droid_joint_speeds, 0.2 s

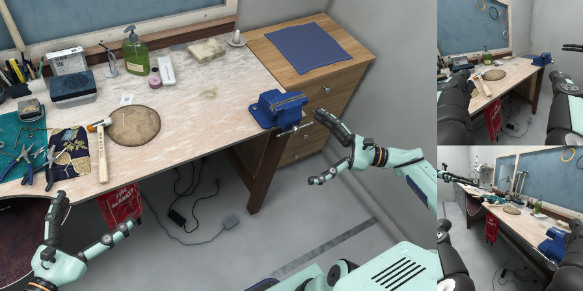R joints 45 -24 6 128 45 98 -64, 424 -254 1076, 65 75 -7, 75 -64 14, 152, tips 0 -118 157, 15 118 160, -15 118 160. L joints 15 -12 -27 108 37 99 -48, 469 382 1096, 69 -72 -7, -72 -69 4, 152, tips 0 92 177, 15 -91 178, -15 -91 178. Torso joints 222. Camera 46 334 1856, 50 -34 -80, -46 -88 8

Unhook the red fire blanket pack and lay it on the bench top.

[0.00, -0.02, 0.00, 0.03, 0.00, 0.00, -0.01, 0.00, 0.000, 0.010, 0.010, 0.000, -0.010, 0.005, 0.000, -0.010, 0.005, 0.00, 0.00, 0.00, 0.00, 0.00, 0.00, 0.00, 0.00, 0.000, 0.000, 0.000, 0.000, 0.000, 0.000, 0.000, 0.000, 0.000, 0.000]
